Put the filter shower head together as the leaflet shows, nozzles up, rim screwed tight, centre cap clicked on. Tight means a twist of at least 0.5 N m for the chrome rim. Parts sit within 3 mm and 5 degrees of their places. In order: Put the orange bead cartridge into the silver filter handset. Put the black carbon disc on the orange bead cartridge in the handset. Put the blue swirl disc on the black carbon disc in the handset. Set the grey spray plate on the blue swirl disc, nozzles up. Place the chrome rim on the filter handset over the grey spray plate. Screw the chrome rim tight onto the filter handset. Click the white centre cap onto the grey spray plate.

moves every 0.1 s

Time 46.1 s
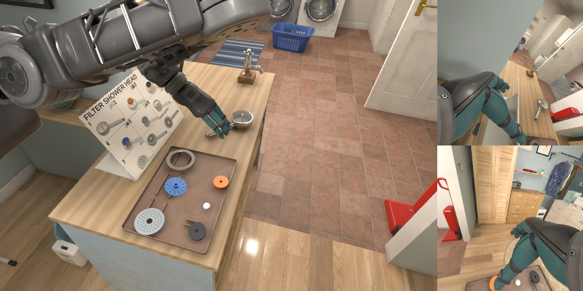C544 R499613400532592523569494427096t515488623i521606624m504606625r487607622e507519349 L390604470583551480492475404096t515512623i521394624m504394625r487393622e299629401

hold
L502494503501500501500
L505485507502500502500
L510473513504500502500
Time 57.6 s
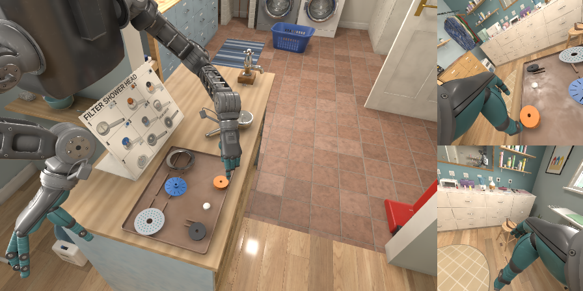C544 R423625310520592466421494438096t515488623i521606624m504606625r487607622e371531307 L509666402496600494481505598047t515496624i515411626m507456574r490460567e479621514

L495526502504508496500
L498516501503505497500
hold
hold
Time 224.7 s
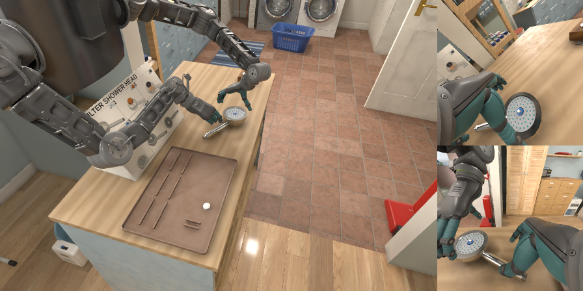C544 R496668473529586541581500442038t515510624i515583625m506544574r490540566e426628384 L522668498501600498584499446096t515525617i519382617m504401618r487392616e486591544

Lt502488506i496512506m502554461r502568456
Lt502492504r499536455
Lt499496502r501509477
Lm500502493r502501493
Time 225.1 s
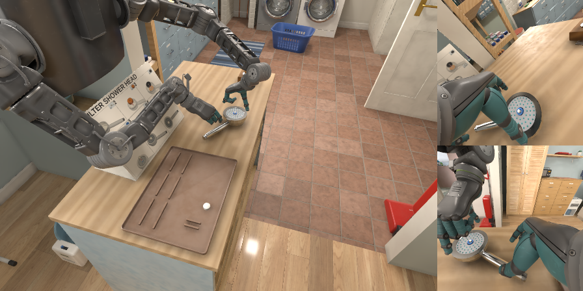C544 R496668473529586541581500442038t515510624i515583625m506544574r490540566e426628384 L522668498501600498584499446073t516513623i515394623m506455580r489460571e486592544

Lt499499500m500502495r501500495
hold
hold
hold
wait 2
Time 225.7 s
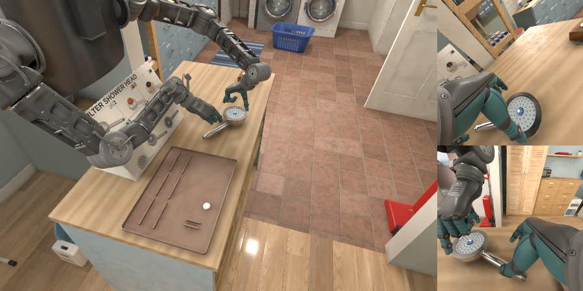C544 R496668473529586541581500442038t515510624i515583625m506544574r490540566e426628384 L522668498501600498584499446071t515512623i515394623m506457575r490460566e486591544

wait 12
R503495492499500499500 L498500492500496500500t500486501i500515502
R506488482498500497500 L496500482500491500500t500484500i500519498
R510481471497500495500 L494501470500486500500t499485496i500515495
R512476465496500493500 L492502463500483501500t500488489i501514483
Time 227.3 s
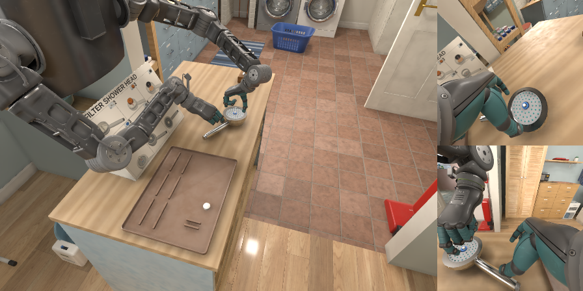C544 R499663466533586539581495442038t515510624i515583625m506544574r490540566e426628378 L520668491501600499590499456046t515496623i515413622m506457575r490460566e487594541

R513473462495500493500e506492468 L492502460500482501500t500488485i501511486
R513473461495500493500e506490468 L492501459499481500500t501489487i501510490
R514473462495500493500e504490468 L492501460499481500500t500495493i500502498
R513474462495500493500e503489469 L491502461500481501500t501494497i501504499
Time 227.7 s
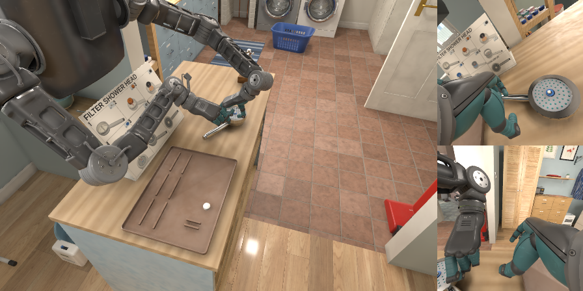C544 R505651449542585533580482443038t515510624i515583625m506544574r490540566e428624365 L516669474500600498599499483026t516482607i516426608m506457575r490460566e488599534

R513473461495501493500e501488469 L491502460500481501500t500496499i500502499m500500499
R514473461495501493500e500488470 L492501460499481500500t501492498i501507498m500500497r500500498
R513474462495500493500e499487470 L492501460499482500500t500500499i500502500m500499500r500501500
R513474462495500493500e497486470 L491501460500482500500t500495499i501507499m500500499r500500499
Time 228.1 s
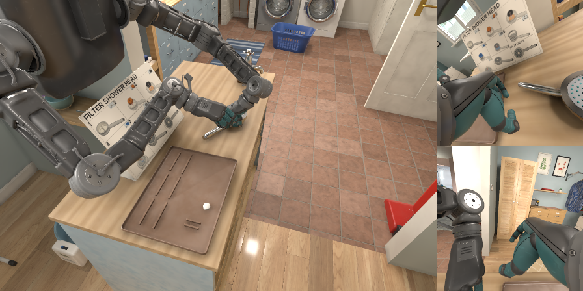C544 R511640432551582526577470444038t515510624i515583625m506544574r490540566e429618351 L513670456500600499599500511017t517476605i517431606m506457573r490460565e489604527

R513473461495500493500e496485471 L491502460500481500500t500502501i500500501m500500501r500500501
R513473461496500493500e495484471 L492502461499481500500t501495500i501504499m500500498r500499498
R514474461496500492500e494484472 L492501461499481500500t500503501i499495501m500500501r500500501
R513474462495500492500e493483474 L492501460499481500500
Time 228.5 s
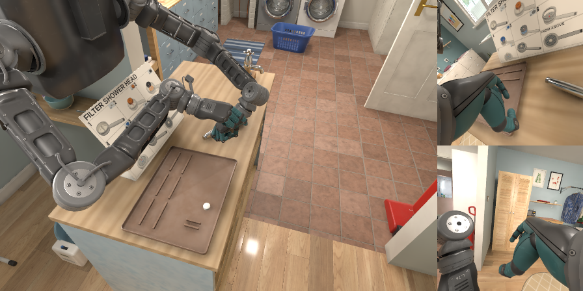C544 R516629417558578522574460446038t515510624i515583625m506544574r490540566e426612339 L509670441500600499593500536014t517475606i518433606m506457572r490459564e489608521

R513473462495500493500e492483475 L491502460500481501500
R513474462495501493500e491483476 L491501460500482501500t500501500
R512476464496501494500 L492501460499482500500
R511478468496500494500 L491501461499481500500
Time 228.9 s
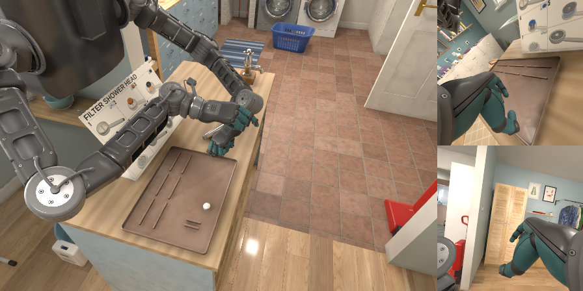C544 R523616398567573515568447450038t515510624i515583625m506544574r490540566e423604328 L505671421499600499578501563020t517478606i517428607m506457574r490460566e488612514

R508484475497500495500 L491502461499481500500
R506488482498500497500 L491502460500481500500
R503494491499500498500 L492501460500481500500
L492501461499481500500
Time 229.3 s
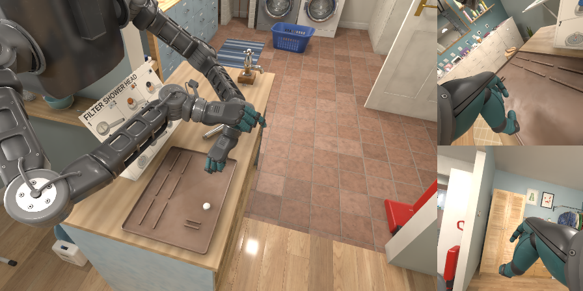C544 R526611390571570513566442452038t515510624i515583625m506544574r490540566e420601324 L502671406499600499559501580020t517478606i517428607m506457574r490460566e486616505

L491502461499482500500e497505481
L491504461500482500500
L493508461500481499500
L492514465499481500500
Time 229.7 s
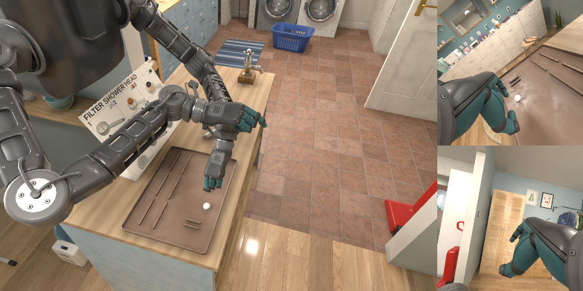C544 R526611390571569513565442452038t515510624i515583625m506544574r490540566e420601324 L498673387500600498531502595020t517478606i517428607m506457574r490460566e484618496

L493521474499483500500
L496525483500485500500
L498524492500488500500
L499519498500491499500
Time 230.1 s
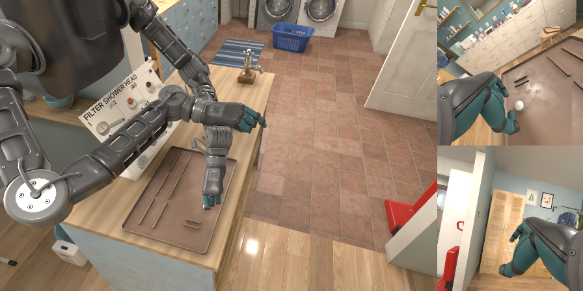C544 R526611390571569513565442452038t515510624i515583625m506544574r490540566e420601324 L496682378499600498509502600020t517478606i517428607m506457574r490460566e479623489

L500511502500495499500
hold
hold
hold
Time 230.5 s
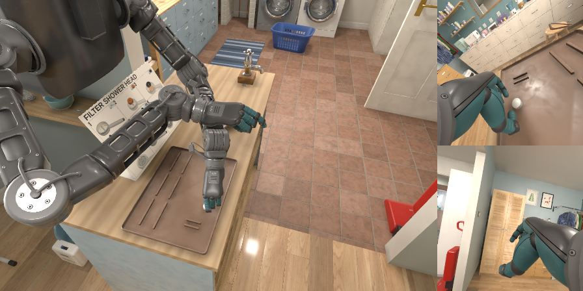C544 R526611390571569513565442452038t515510624i515583625m506544574r490540566e420601324 L496685379500600498505502600020t517478606i517428607m506457574r490460566e477624490

L499500500
L498501499
L497502498
L496503498
L496504499
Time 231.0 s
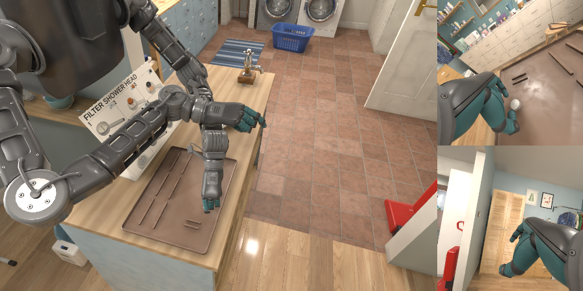C544 R526611390571569513565442452038t515510624i515583625m506544574r490540566e420601324 L495686378500600498505502600020t517478606i517428607m506457574r490460566e477624489

L497504499
L498504499
L499505499
L499505499
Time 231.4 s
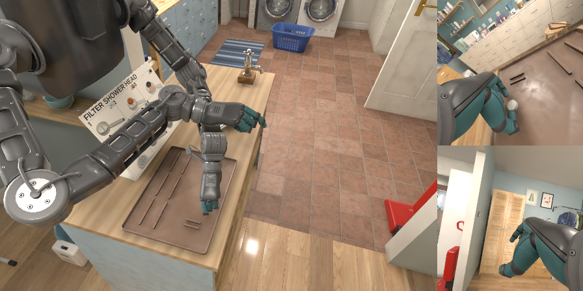C544 R526611390571569513565442452038t515510624i515583625m506544574r490540566e420601324 L493688378500600498505502600020t517478606i517428607m506457574r490460566e476625489

L499505500
L500505500
L500505500
L500505500
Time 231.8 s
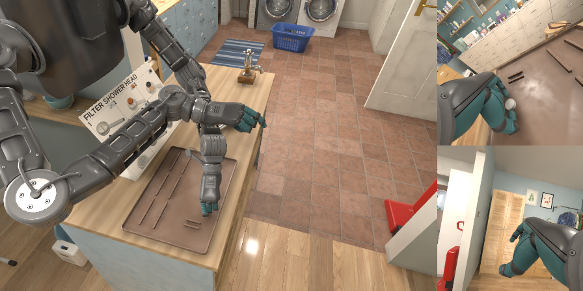C544 R526611390571569513565442452038t515510624i515583625m506544574r490540566e420601324 L493690377500600498505502600020t517478606i517428607m506457574r490460566e475625488

L500506500
L500505500
L500500500
hold
hold
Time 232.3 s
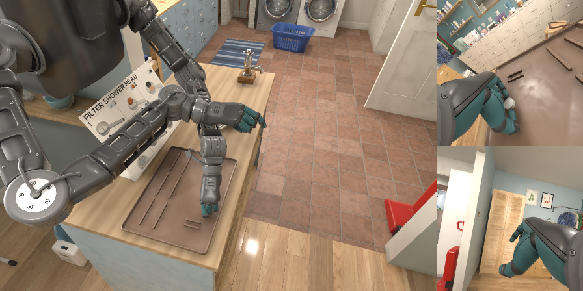C544 R526611390571569513565442452038t515510624i515583625m506544574r490540566e420601324 L493691377500600498505502600020t517478606i517428607m506457574r490460566e475625488

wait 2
Li500500501
Lt500497501i500503501
Lt501495500i501505500
L500501501i501505500
Li500505500
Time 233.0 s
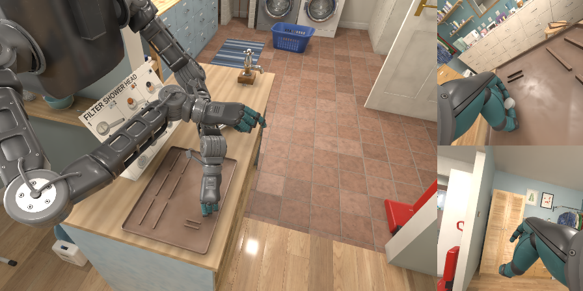C544 R526611390571569513565442452038t515510624i515583625m506544574r490540566e420601324 L493691377500600498505502600014t517474606i517433608m506457574r490460566e475625488

Li500505500
L499502500t500498500i501505500
Lt500497500i501505500
Lt500500499i500501500
Lt500498499i500502499m500500497r500500497
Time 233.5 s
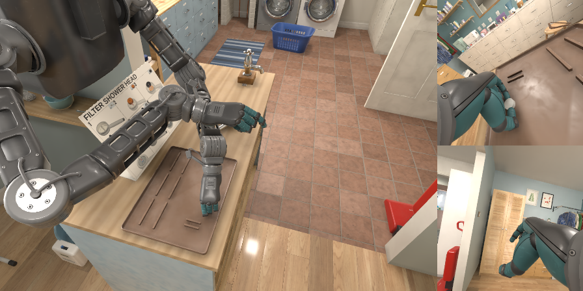C544 R526611390571569513565442452038t515510624i515583625m506544574r490540566e420601324 L493691377500600498505502600010t517472606i518437608m506457574r490460566e475626488

hold
L500501501t500496499i500504499m500500497r500500497
Lm500500497r500500497
Lm500500497
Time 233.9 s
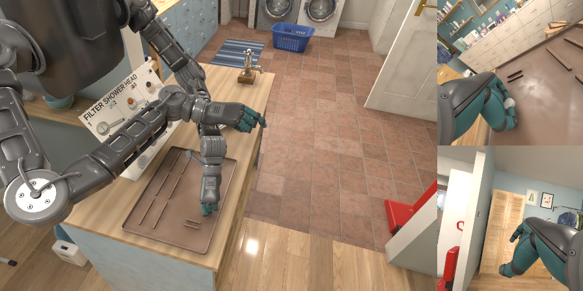C544 R526611390571569513565442452038t515510624i515583625m506544574r490540566e420601324 L493691377500600498505502600009t518471606i518437607m506457570r490460562e475626488

Lm500500497r500500497
L500492501m500500497
L500481502
L504472512i501505498m500499498r500499498
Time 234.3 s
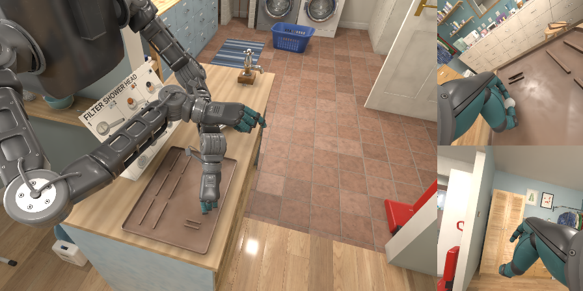C544 R526611390571569513565442452038t515510624i515583625m506544574r490540566e420601324 L493689378500600498505502600009t518470606i518436608m506457566r490460559e476625489

L508468526
L511476539
L512488546r500499499
L512496550
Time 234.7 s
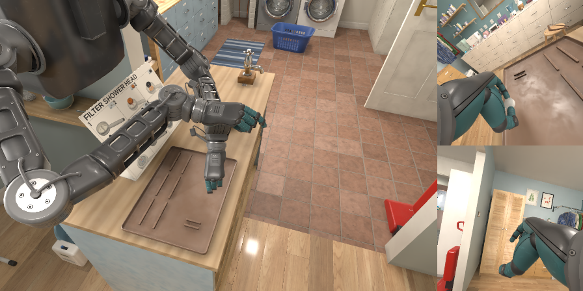C544 R526611390571569513565442452038t515510624i515583625m506544574r490540566e420601324 L498677393500600498505502600009t518470606i518436608m506456565r490458557e479623505

L512498551
L513498550
L513499550
L513499551
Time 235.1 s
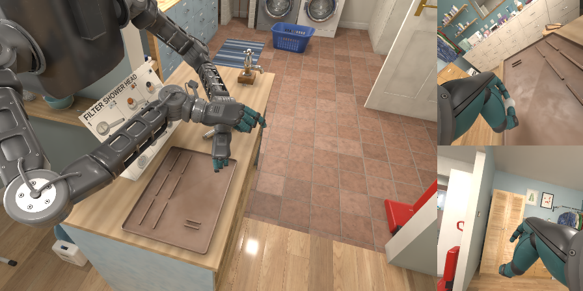C544 R526611390571569513565442452038t515510624i515583625m506544574r490540566e420601324 L503677415500600498505502600009t518470606i518436608m506456565r490458557e478618525

L513499551
L513498550
L513498550
L513498550
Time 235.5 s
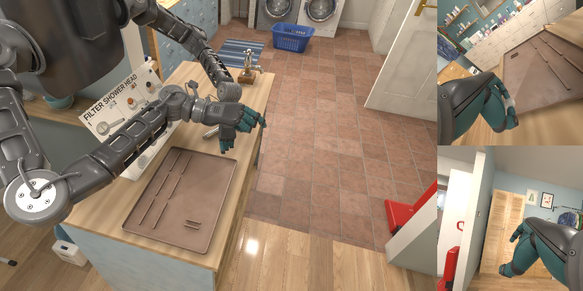C544 R526611390571569513565442452038t515510624i515583625m506544574r490540566e420601324 L509676437500600498505502600009t518470606i518436608m506456565r490458557e475609541

L513499550
L513499550
L513498551
L512498551
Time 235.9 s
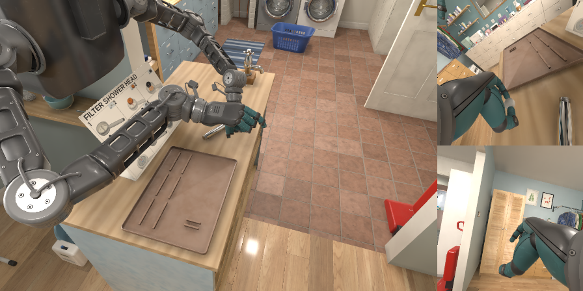C544 R526611390571569513565442452038t515510624i515583625m506544574r490540566e420601324 L514675459500600498505502600009t518470606i518436608m506456565r490458557e471599554

L512499550
L512499547
L511499542
L509499534
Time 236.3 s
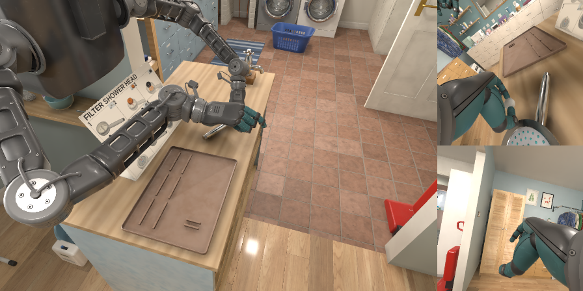C544 R526611390571569513565442452038t515510624i515583625m506544574r490540566e420601324 L519675479500600498505502600009t518470606i518436608m506456565r490458557e467589562

L506499525500500500500e499487506
L503500513
L502500505
hold
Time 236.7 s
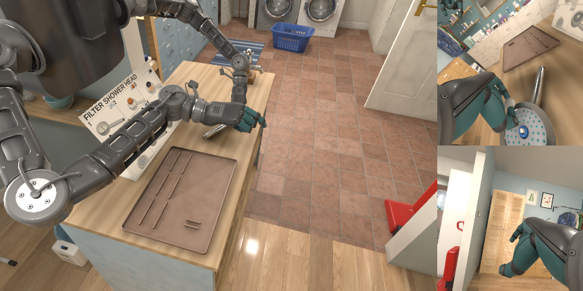C544 R526611390571569513565442452038t515510624i515583625m506544574r490540566e420601324 L521674486500600497505503600009t518470606i518436608m506456565r490458557e466586564

hold
L500501507
L501502516
L502505525
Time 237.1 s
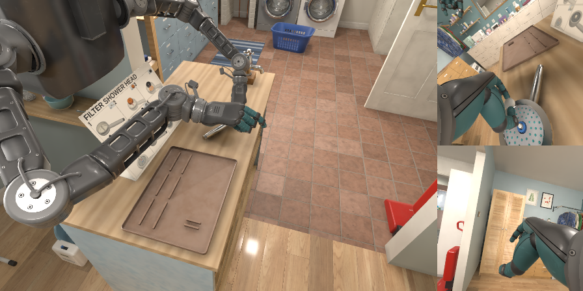C544 R526611390571569513565442452038t515510624i515583625m506544574r490540566e420601324 L521675488500600498505502600009t518470606i518436608m506456565r490458557e466585565

L503508528
L502509520
L501508508
L500505501
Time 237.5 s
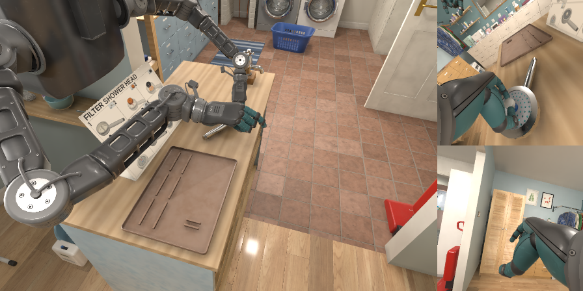C544 R526611390571569513565442452038t515510624i515583625m506544574r490540566e420601324 L522678497500600497505503600009t518470606i518436608m506456565r490458557e465584566

hold
hold
L500500500
hold
L500502500
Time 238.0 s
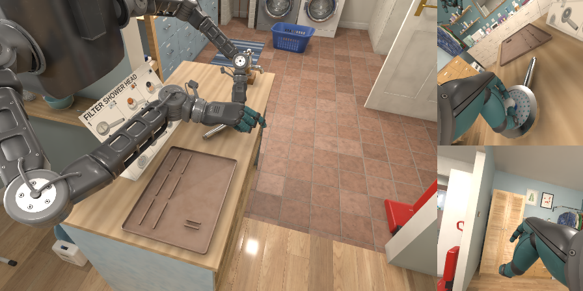C544 R526611390571569513565442452038t515510624i515583625m506544574r490540566e420601324 L522679498500600498505502600009t518470606i518436608m506456565r490458557e465584566

L500504500
L500506500
L500506500t500499499
L500505500
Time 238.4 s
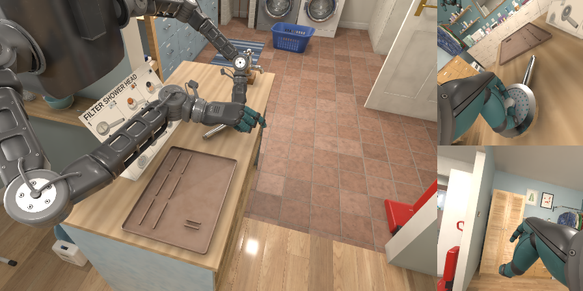C544 R526611390571569513565442452038t515510624i515583625m506544574r490540566e420601324 L522681498500600497505503600009t518470606i518436608m506456565r490458557e465586565

L500500500
hold
hold
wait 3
Lt500498499i501506497
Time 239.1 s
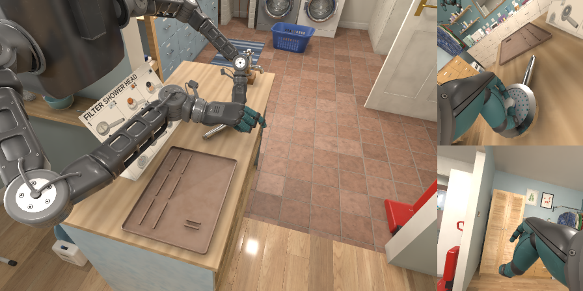C544 R526611390571569513565442452038t515510624i515583625m506544574r490540566e420601324 L522681498500600498505503600009t518471606i518436608m506456565r490458557e465586565

Lt500494498i502509495r500500501
L499502500t500491497i502512494m500500499r500499500
hold
L499503500m500499498r500499499
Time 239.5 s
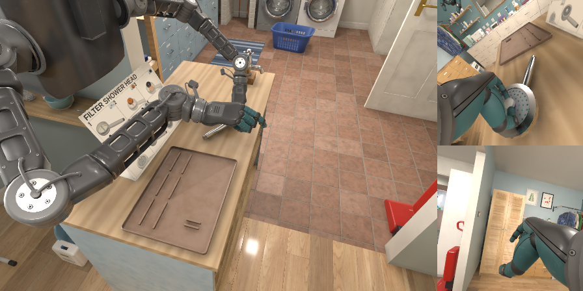C544 R526611390571569513565442452038t515510624i515583625m506544574r490540566e420601324 L522681498500600498505502600009t518471606i518437607m506456564r490457557e465586565

Lt500490496
L499504500
hold
L499505500
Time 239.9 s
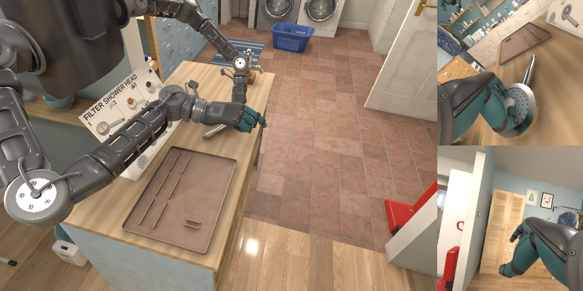C544 R526611390571569513565442452038t515510624i515583625m506544574r490540566e420601324 L522681497500600497505503600009t518470606i518437607m506455563r490457556e465586565

hold
L499505500
L499505500
hold
hold
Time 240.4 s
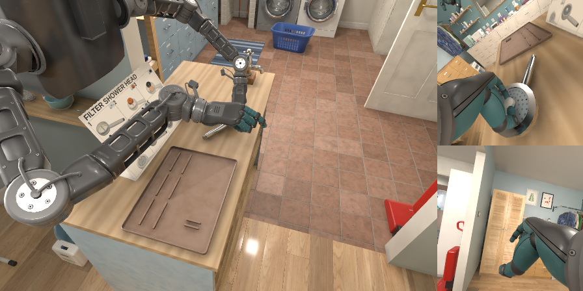C544 R526611390571569513565442452038t515510624i515583625m506544574r490540566e420601324 L523681497500600497505503600009t518470605i518437607m506455563r490457556e465586565

L499503500t500495499i501507498
L499501500t500499500i500501500
L499496500t500502500i500498500
L499489499t499504500i499496500
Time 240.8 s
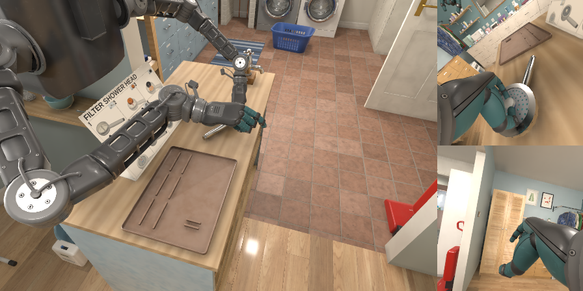C544 R526611390571569513565442452038t515510624i515583625m506544574r490540566e420601324 L522680498500600498505502600012t518471606i518435607m506455563r490457556e464586565

L497477499500500502500t499507499i499494499m500501502r500501502
L493467500500500504500t499506501i499494500m500501506r500501505
L485463500501500509500t499504500m500502507r500503506
L475464500501500514500m500501507r500502506
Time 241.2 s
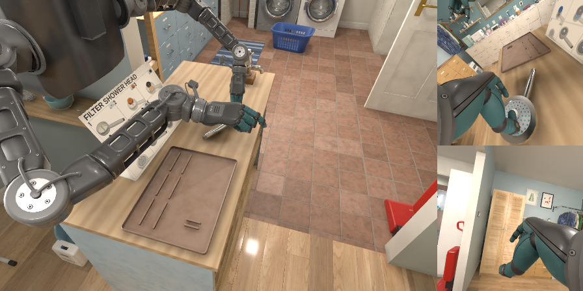C544 R526611390571569513565442452038t515510624i515583625m506544574r490540566e420601324 L517666498490600499504502600020t517478606i517429607m506457569r490459562e464576568

L469468499501500517500m500500505r500501504
L465473500502501518500m500500504r500500503
L466476499501501516500
L470479499501500514500m500500501
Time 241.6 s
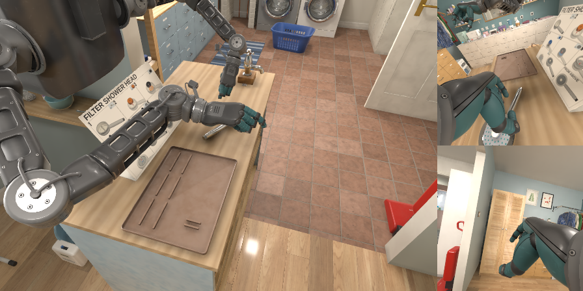C544 R526611390571569513565442452038t515510624i515583625m506544574r490540566e420601324 L503655498470595501505501600021t517478606i517428607m506457574r490460566e463566570

L476485500501500511500t500500501
L483490500501500508500
L491494500500500505500
hold
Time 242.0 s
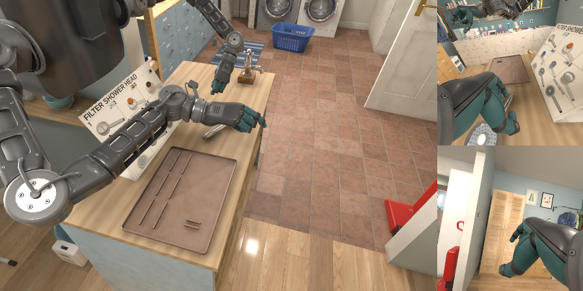C544 R526611390571569513565442452038t515510624i515583625m506544574r490540566e420601324 L495650498458591502505500600021t517478607i517428607m506457574r490460566e462562571

hold
hold
hold
hold
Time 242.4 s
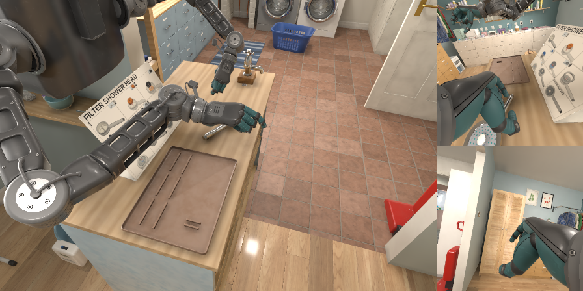C544 R526611390571569513565442452038t515510624i515583625m506544574r490540566e420601324 L495650498458591502505500600021t517478607i517428607m506457574r490460566e462562571

hold
hold
hold
hold
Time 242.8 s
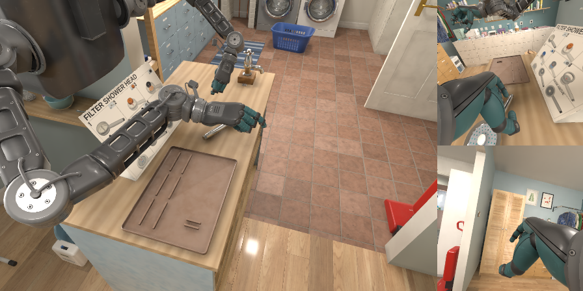C544 R526611390571569513565442452038t515510624i515583625m506544574r490540566e420601324 L495650498458591502505500600021t517478607i517428607m506457574r490460566e462562571

done
